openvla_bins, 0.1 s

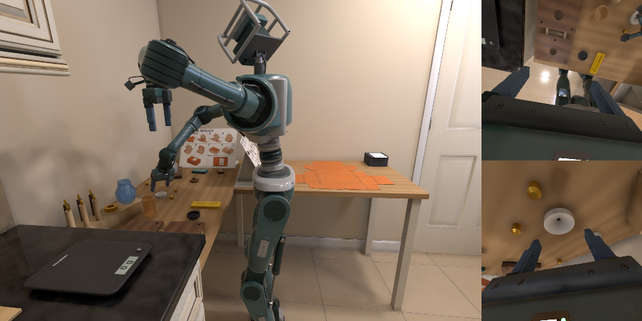R -425 138 1290, -33 78 53, -63 23 -74, 79. L -273 -122 838, 3 96 28, 13 -28 95, 110. Base. Camera 536, -3 -96 -28

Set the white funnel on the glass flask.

128 136 131 128 128 128 182 128 128 128 128 128 128 255 128 128 128
